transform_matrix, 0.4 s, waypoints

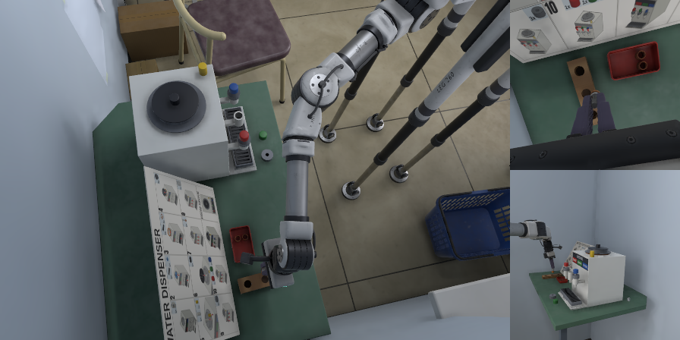R 759 477 92, 21 -3 -98, -10 -99 1, 9. Base. Camera 868 558 1121, -15 -32 -94, -95 30 5
matrix: 0.973 -0.101 0.205 0.759 -0.096 -0.995 -0.031 0.477 0.208 0.011 -0.978 0.092; gripper: 0.009
base: 0.000 0.000 0.000

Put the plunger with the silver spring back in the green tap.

matrix: 0.974 -0.101 0.202 0.745 -0.097 -0.995 -0.031 0.349 0.204 0.010 -0.979 0.175; gripper: 0.006
